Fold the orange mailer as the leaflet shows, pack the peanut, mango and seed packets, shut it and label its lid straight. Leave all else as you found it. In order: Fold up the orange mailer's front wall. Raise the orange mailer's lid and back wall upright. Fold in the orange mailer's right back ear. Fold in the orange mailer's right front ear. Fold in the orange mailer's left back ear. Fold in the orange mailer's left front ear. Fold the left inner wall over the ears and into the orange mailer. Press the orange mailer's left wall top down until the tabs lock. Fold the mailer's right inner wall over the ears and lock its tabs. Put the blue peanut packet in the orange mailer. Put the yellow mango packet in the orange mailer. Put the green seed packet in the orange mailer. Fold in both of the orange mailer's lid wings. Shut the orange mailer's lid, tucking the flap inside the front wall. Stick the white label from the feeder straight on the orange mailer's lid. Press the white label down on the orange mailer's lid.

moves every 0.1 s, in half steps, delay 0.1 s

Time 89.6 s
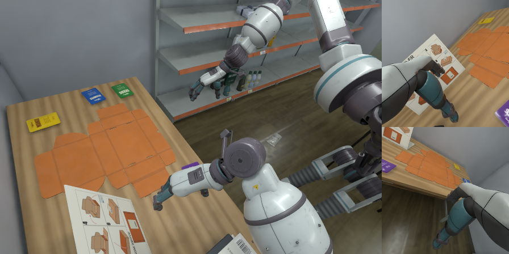C547 R540668458500600500403500475119t521486652i530630654m506630655e635535513 L514649312499600500597501525119t522514652i530370654m506370654e609635234

hold
R500494500e503500503 L500494500e500508506
R500482500e511498512 L500480500e499516519
R498466501e515488517 L500462500e499514529
R498452501501500502500e516476514 L501450502499500502500e500504533
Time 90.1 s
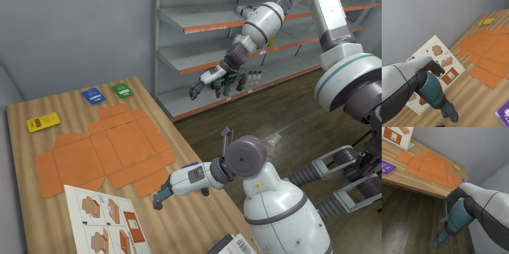C547 R540664458500600500403500475119t521486652i530630654m506630655e637534515 L514644312499600501597500525119t522514652i530370654m506370654e609637237

R500444500e517466510 L500442500e500492533
R501446498e515466511 L500446500e499484529
R499452498e511472512 L499452498e502478524
R498460501e508476514 L498460501e506476521
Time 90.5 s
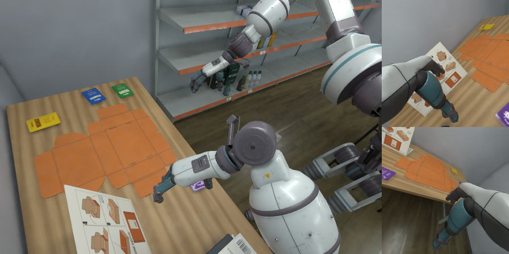C547 R540652457498600500403499475119t521486652i530630654m506630655e640527517 L514632312498600501597502525119t522514652i530370654m506370654e609634243

R499458502e510476514 L499458502e507474521
R500456500498500501500e510478516 L501454502e508472523
R502456499e511482520 L502458501e510474524
R502460499e510490522 L500460500e513476526
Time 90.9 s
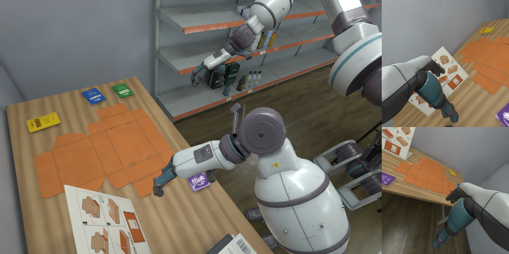C547 R540644458498600499403498475119t521486652i530630654m506630655e641523519 L514624312498600500597502525119t522514652i530370654m506370654e610630247

R502470499e509502527 L500472500e516482529
R500486500501500498500e505516528 L500490500499500498500e520494530
R500502500e501522518 L500510500e515512525
R500506500e500514506 Le506516515
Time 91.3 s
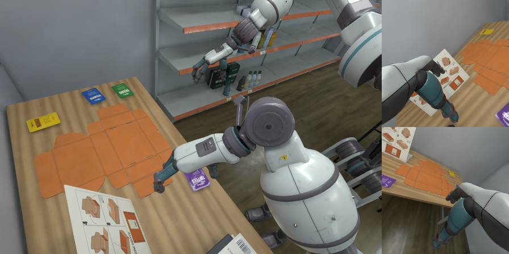C547 R540639458499600500403499476119t521486652i530630654m506630655e643523524 L514619312499600500597501525119t522514652i530370654m506370654e614626253

Re502502499
hold
hold
Re503506503
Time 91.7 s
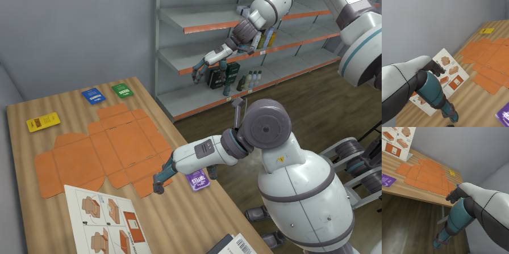C547 R540640458500600500403500476119t521486652i530630654m506630655e643525525 L514621312499600500597501525119t522514652i530370654m506370654e614628255

Re509518510
Re512532515
Re515540517
Re515540517
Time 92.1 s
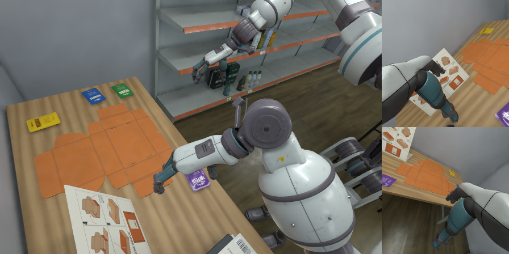C547 R540640458499600500403499476119t521486652i530630654m506630655e645529527 L514620312499600500597501525119t522514652i530370654m506370654e615628255

Re514538515
Re512538513
Re512538513
Re511530510
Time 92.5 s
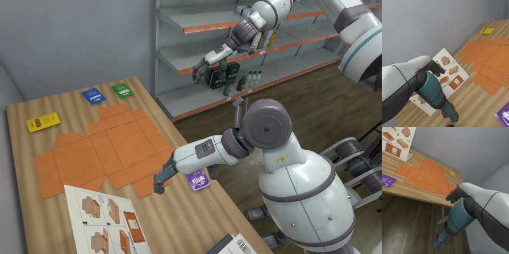C547 R540639458499600500403499476119t521486652i530630654m506630655e648539531 L514620312499600500597501525119t522514652i530370654m506370654e615628255

Re508530508
Re508530508
Re508528508
Re506528507
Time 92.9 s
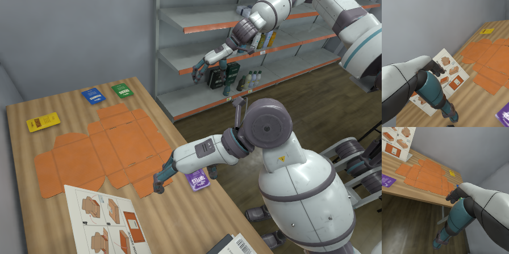C547 R540639458499600500403499476119t521486652i530630654m506630655e650544532 L514620312499600500597501525119t522514652i530370654m506370654e614628255

Re505526505
Re505524503
Re505522503
Re505522505
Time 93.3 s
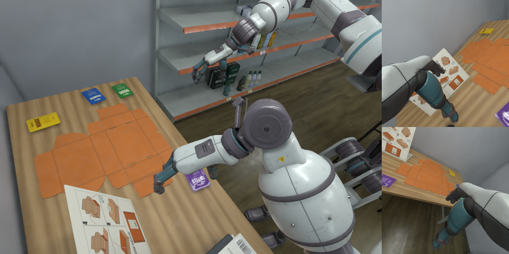C547 R540640458499600500403499476119t521486652i530630654m506630655e651549534 L514621312499600500597501525119t522514652i530370654m506370654e614628255

R502498499500498500500e505522503
Re502518501
Re502520501
hold
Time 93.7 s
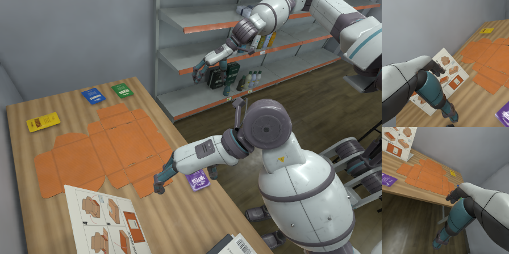C547 R541640458500600500403500475119t521486652i530630654m506630655e652554534 L514621312499600500597501525119t522514652i530370654m506370654e615628255

Re502520501
hold
Re502522501
R500500500
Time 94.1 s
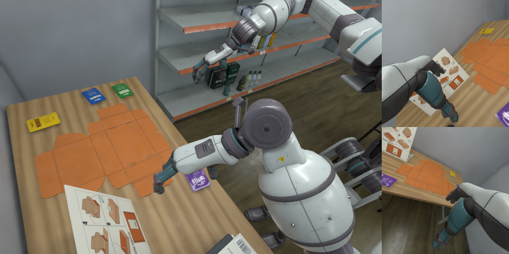C547 R541640458500600500403500475119t521486652i530630654m506630655e654558535 L514620312499600500597501525119t522514652i530370654m506370654e615628255

Re502520501
hold
Re502516501
Re502520499
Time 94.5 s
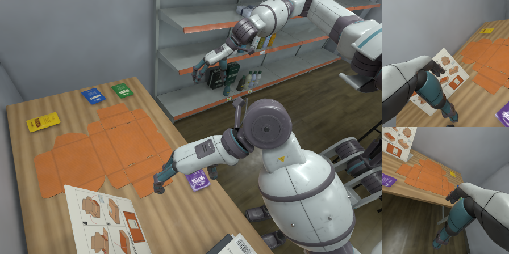C547 R540640458500600500403500475119t521486652i530630654m506630655e654561535 L514620312499600500597501525119t522514652i530370654m506370654e615628255

hold
R502504499e502516501
Re504520501
hold
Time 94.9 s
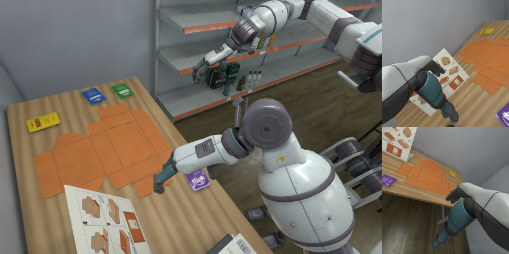C547 R540639458499600500403499475119t521486652i530630654m506630655e655564536 L514619312499600500597501525119t522514652i530370654m506370654e614628255

Re500518500
hold
Re500516500
hold
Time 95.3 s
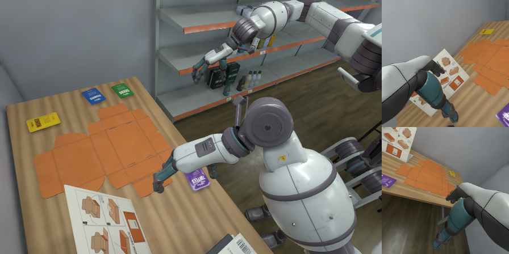C547 R540639458499600500403499475119t521486652i530630654m506630655e655567536 L514620312499600500597501525119t522514652i530370654m506370654e614628255

Re502520501
hold
Re502518501
Re502522499 Le499504502
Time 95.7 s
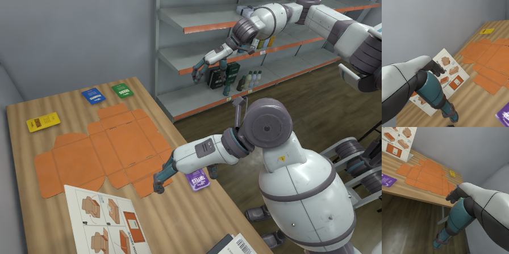C547 R540640458500600500403500475119t521486652i530630654m506630655e656571536 L514620312499600500597501525119t522514652i530370654m506370654e614628255

hold
Re499518498
Re499524498
Re503526497
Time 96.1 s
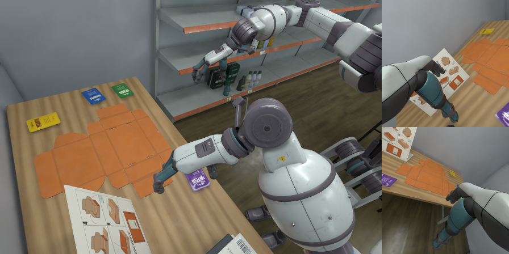C547 R541640458500600500403500475119t521486652i530630654m506630655e656574536 L514620312499600500597501525119t522514652i530370654m506370654e614628255

R499500498e503532497
Re501526498
Re501520498
Re503526497
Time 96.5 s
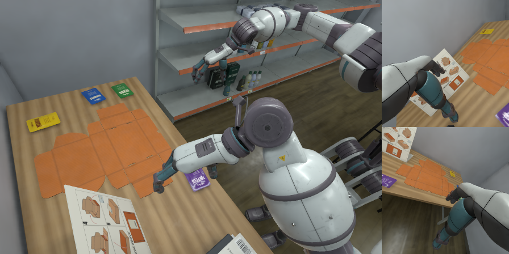C547 R540640458500600500403500475119t521486652i530630654m506630655e657580535 L514620312499600500597501525119t522514652i530370654m506370654e614628255

hold
Re501520498
Re503530497
Re503534495
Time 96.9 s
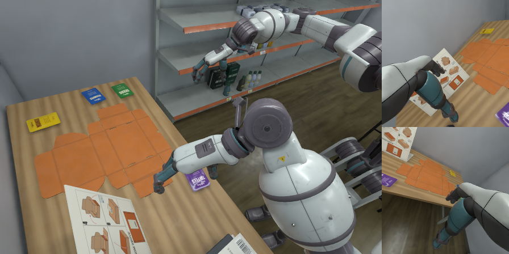C547 R541640458500600500403500475119t521486652i530630654m506630655e657583535 L514621312499600500597501525119t522514652i530370654m506370654e615628255

Re503530495
Re502534493
hold
hold
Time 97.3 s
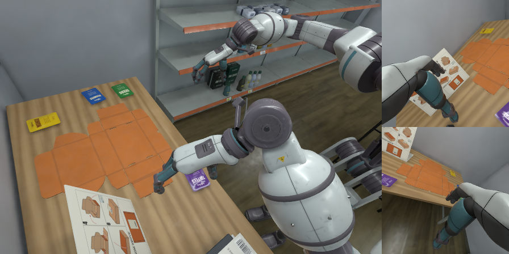C547 R541639458500600500403500475119t521486652i530630654m506630655e658591534 L514620312499600500597501525119t522514652i530370654m506370654e614629255

hold
hold
hold
hold
hold
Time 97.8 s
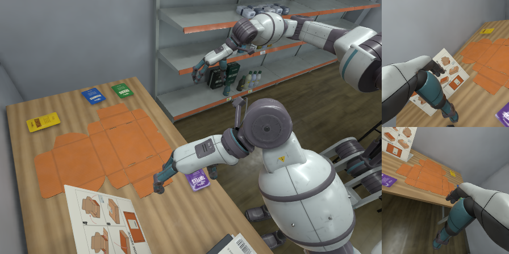C547 R540640458500600500403500475119t521486652i530630654m506630654e658591534 L514620312499600500597501525119t522514652i530370654m506370654e615628255

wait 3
R499500502502500499500
R499500504504500501500
R499498504504500501500
R501498504504500499500e497486503
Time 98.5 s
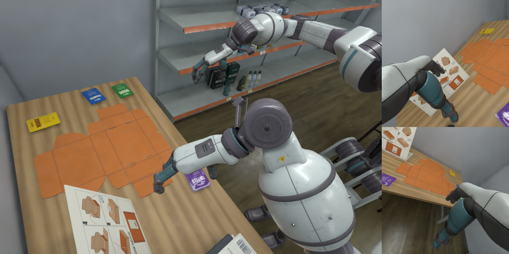C547 R540640459499600502403500475119t521486652i530630654m506630655e658591534 L514620312499600500597501525119t522514652i530370654m506370654e615628255

R501500504504500499500e497484503
R502502506506500500500e497482503
R500498506506500500500
R501500504508500500500
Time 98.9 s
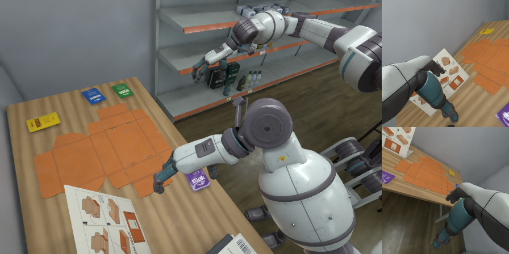C547 R540639460499600506403501475119t521486652i530630654m506630654e657588534 L514620312499600500597501525119t522514652i530370654m506370654e614628255

R499496504508500500500e492482502
R499498504508500500500e490474503
R497498503509500502500e490476503
R499502502509500502500
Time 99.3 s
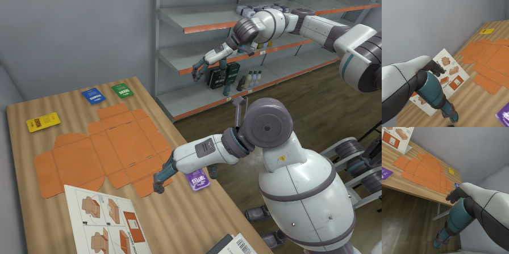C547 R540639461499599511403502475119t521486652i530630654m506630654e655584535 L514620312499600500597501525119t522514652i530370654m506370654e614628255

R496498501509498502500e488476501
R498500501510498499500
R497500497510498499500e479474499
R495498495509498502500
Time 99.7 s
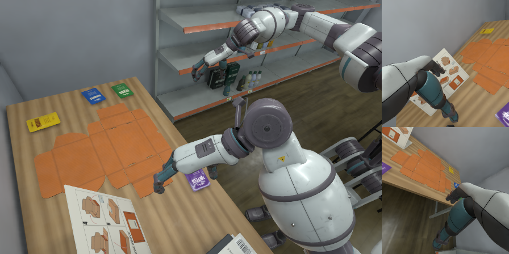C547 R540639461499598518403503475119t521486652i530630654m506630655e653580535 L514620312499600500597501525119t522514652i530370654m506370654e615628255

R497500495511498501500e479474499
R496500493511498501500
R495502487511496501500
R494502485509496502500e472482495
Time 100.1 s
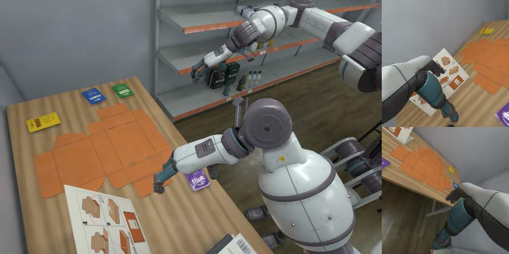C547 R538639460497596526404504473119t521486652i530630654m506630654e647574534 L514620312499600500597501525119t522514652i530370654m506370654e614628255

R495504483509496502500e472478495
R495506481509496502500e469482493
R494506477509494502500e467486492
R495508474507494502500e467490492
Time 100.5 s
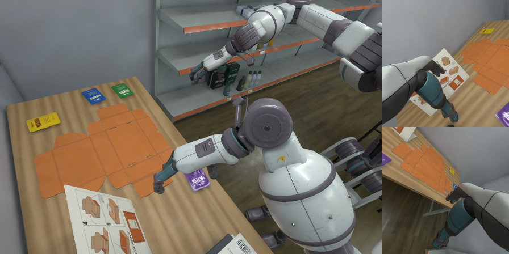C547 R537640456495595532405505470119t521486652i530630654m506630655e640570533 L514620312499600500597501525119t522514652i530370654m506370654e615628255

R494508470507494502500
R496510468507494502500
R497512466505494503500
R499516463505492503500e468500488
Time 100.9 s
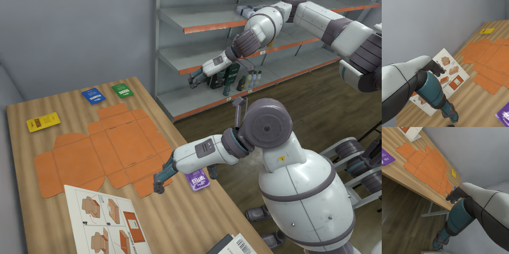C547 R536642449492593536406505466119t521486652i530630654m506630654e633569530 L514620312499600500597501525119t522514652i530370654m506370654e615628255

R500516459505492503500e465506484
R501518456503494503500e463512485 Le501498498
R501516456501494504500e467512484
R503526450501492502500e463518483
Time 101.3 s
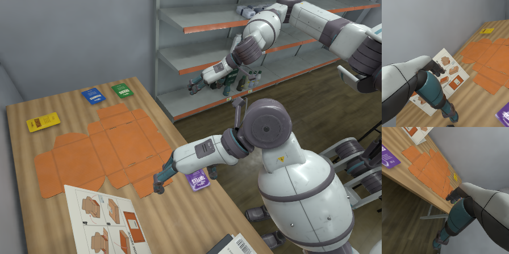C547 R535644441487592538408503461119t521486652i530630654m506630654e626570528 L514619312499600500597501525119t522514652i530370654m506370654e614628255

R508532444501492502500e457526478
R507524447499492502500e466526482
R507520449497492503500e470526481
R512524449496494501500e470528481
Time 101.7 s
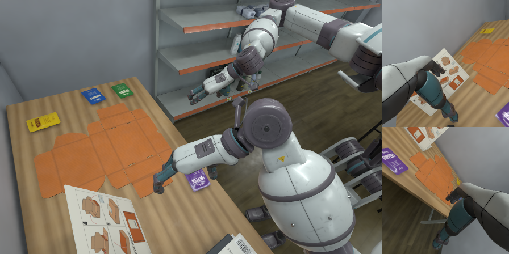C547 R537650431485592537410502457119t521486652i530630654m506630654e620574524 L514620312499600500597501525119t522514652i530370654m506370654e614628255

R514524451496494501500e475532484
R514526451494494502500e479536483
R516526448494496502500e479540485
R516524450494496502500e481540482
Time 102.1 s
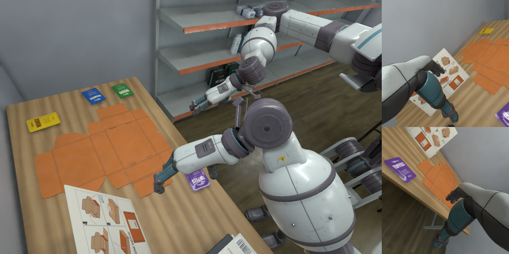C547 R539655420483593533412500453119t521486652i530630654m506630654e614581521 L514620312499600500597501525119t522514652i530370654m506370654e614628255

R519524452492496502500e485542481
R519522454492498502500e488544485
R521522455492498500500e492548484
R521522455490498501500e495548483
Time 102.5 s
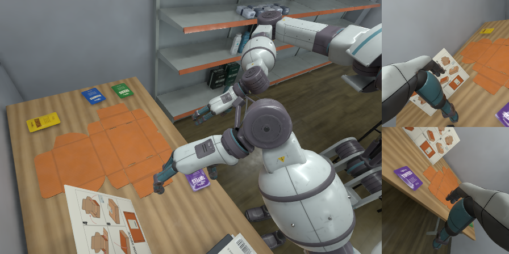C547 R543660409481594528412497452119t521486652i530630654m506630654e610590517 L514620312499600500597501525119t522514652i530370654m506370654e614628255

R522522459490500501500e498546484
R523522461490500501500e500548484
R522520463492502500500e500548485
R522518465490502501500e507548486
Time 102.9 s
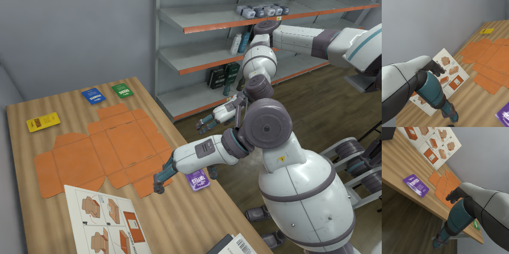C547 R548665400481596521413493452119t521486652i530630654m506630654e610600514 L514620312499600500597501525119t522514652i530370654m506370654e614628255

R523516469489502499500e511546487
R524518471489502499500e513548488
R520516474490504501500e513546488
R519514477492506500500e515544488
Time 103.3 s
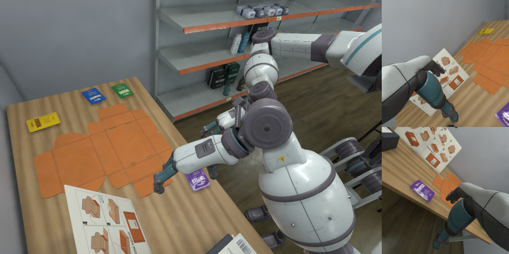C547 R553669392482597513411490455119t521486652i530630654m506630655e612613510 L514620312499600500597501525119t522514652i530370654m506370654e614628255

R520512480491506498500e518542489
R520514482491506498500e520542491
R519516485491506498500e523542492
R515510486492506500500e523536492
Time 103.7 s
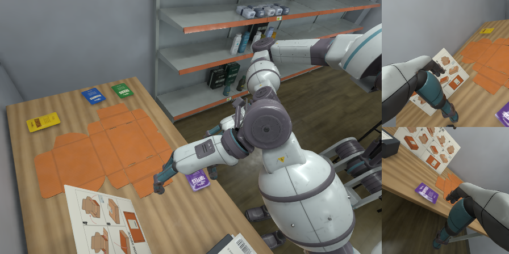C547 R557672389484598508409489459119t521486652i530630654m506630655e615619509 L514621312499600500597501525119t522514652i530370654m506370654e614628255

R518510489494506500500e523534492
R516510490494506500500e523534494
R514510492494506500500e525532493
R513510495494506500500e524530496
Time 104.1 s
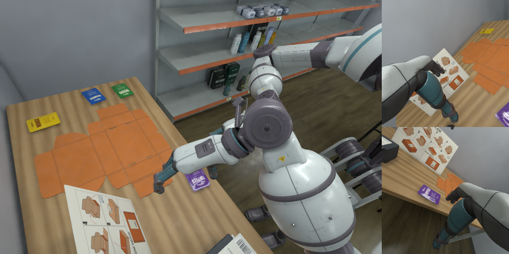C547 R560674386485599504408487464119t521486652i530630654m506630654e620627507 L514620312499600500597501525119t522514652i530370654m506370654e615628255

R512508497494506500500e524526496
R512508497495506497500e522524496
R510506497496506499500e521520494
R510508499496506499500e521520494
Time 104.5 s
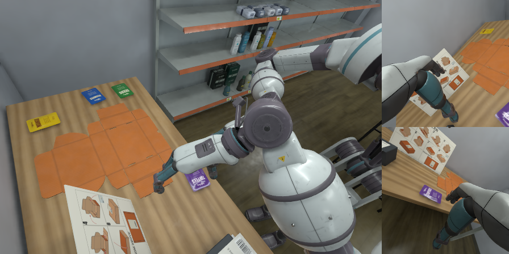C547 R563675385486599500406487469119t521486652i530630654m506630654e625632506 L514620312499600500597501525119t522514652i530370654m506370654e614628255

R508508500496504499500e520520497
R506504500498504499500e515516496
R506504500498504501500e514514496
R504502501498504501500e514510496
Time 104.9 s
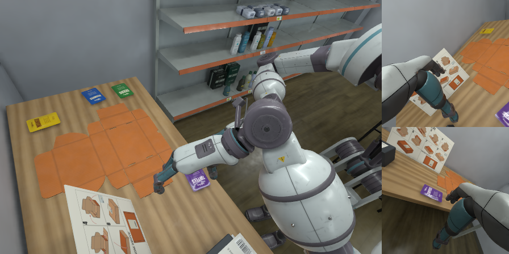C547 R564677385487599498405487473119t521486652i530630654m506630655e629636505 L514620312499600500597501525119t522514652i530370654m506370654e615628255

R506506500498504499500e512512497
R504502499e508508498
Re506506498
R500500500
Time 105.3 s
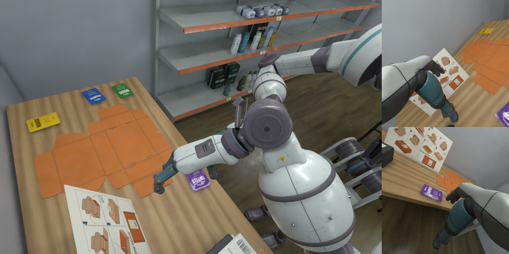C547 R565677385487599497404486475119t521486652i530630654m506630655e632638504 L514620312499600500597501525119t522514652i530370654m506370654e614628255

R502502501500502500500
hold
R500500500
hold
hold
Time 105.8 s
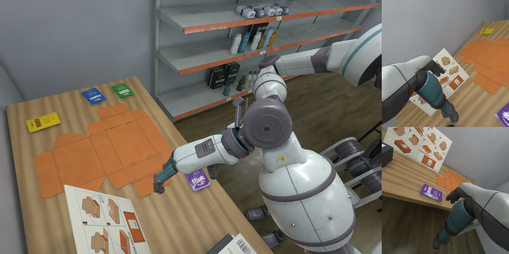C547 R566678385487599497404486476119t521486652i530630654m506630654e632639504 L514620312499600500597501525119t522514652i530370654m506370654e615628255

hold
B501498501
B502495502
B503492503
B504490504
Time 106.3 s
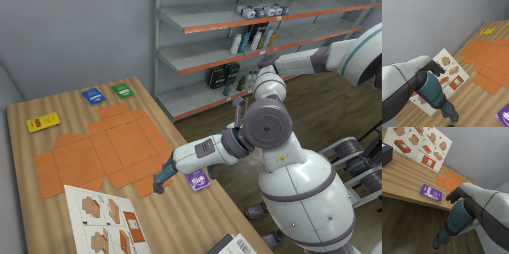C547 R565677385487599497404486475119t521486652i530630654m506630655e631639505 L514620312499600500597501525119t522514652i530370654m506370654e614628255

B506487505
B507484506
B508482507
B508480508
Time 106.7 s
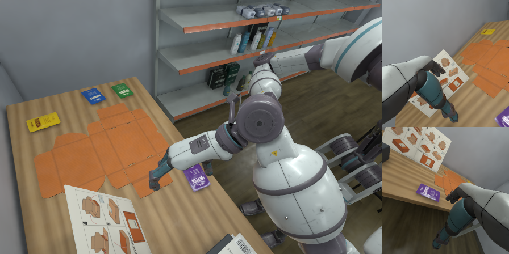C547 R561678389487599497404486474119t521486652i530630654m506630655e625639508 L511620314499600500596501527119t522514652i530370654m506370654e612628259

B509477508
B510474509
B512472510
B513471511
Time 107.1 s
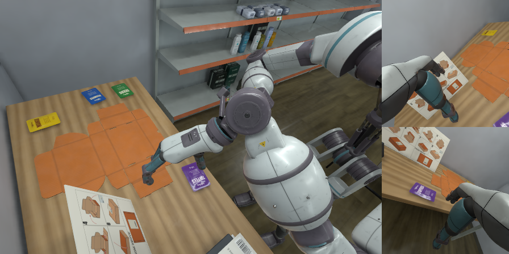C547 R553677395487599496405486471119t521486652i530630654m506630655e613639517 L505620319499600500595501530119t522514652i530370654m506370654e608628267

B514469512
B514467513
B514466514
B515464514
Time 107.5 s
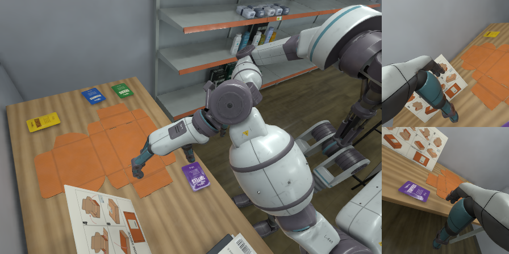C547 R544678400487599496406486468119t521486652i530630654m506630654e602639523 L498620323499600500594501533119t522514652i530370654m506370654e604628273

B516463514
B517462514
B517461515
B517460515
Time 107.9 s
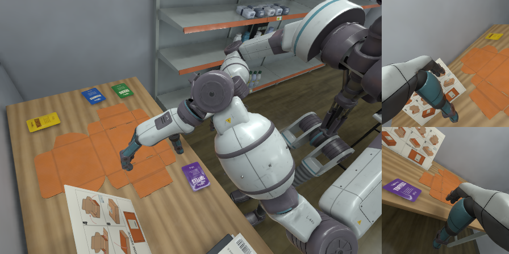C547 R532678407487599495408486464119t521486652i530630654m506630654e585639532 L490620328499600500593501537119t522514652i530370654m506370654e597628283

B517460515
B517459515
B517459516
B517459516
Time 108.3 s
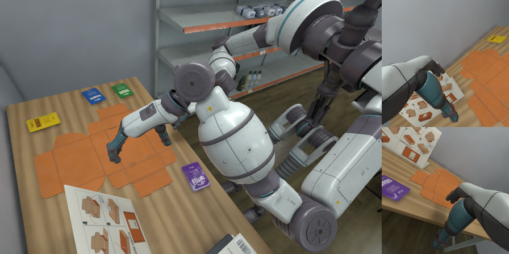C547 R517678415487599495410486459119t521486652i530630654m506630655e562639544 L479620334499600500591501541119t522514652i530370654m506370654e588628296

B517460515
B517460515
B517461515
B517462515
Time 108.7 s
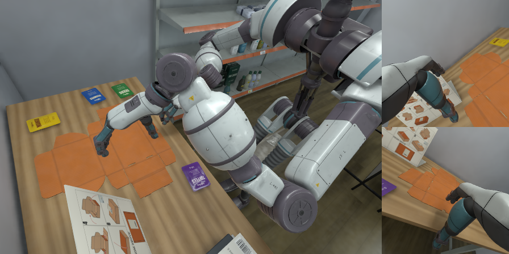C547 R505678421488599494411486456119t521486652i530630654m506630654e547639550 L471620338499600500589501545119t522514652i530370654m506370654e582628303

B516463514
B515464514
B515465513
B514467512
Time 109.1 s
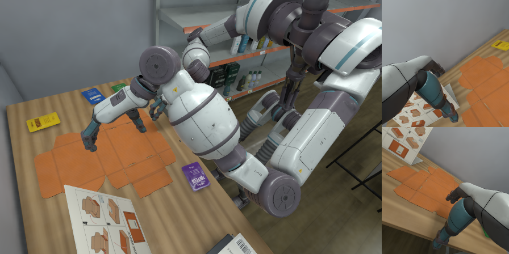C547 R491678427488599494414486452119t521486652i530630654m506630654e525639559 L461620343499600500587501549119t522514652i530370654m506370654e572628314

B514468512
B513470512
B512472511
B510475509
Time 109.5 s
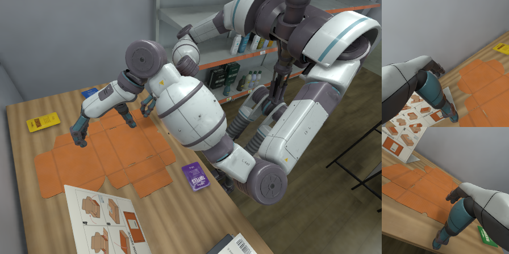C547 R481678431488599493415486449119t521486652i530630654m506630654e510639564 L453620346499600500585501552119t522514652i530370654m506370654e566628320

B510477508
B509479508
B508481508
B506484506
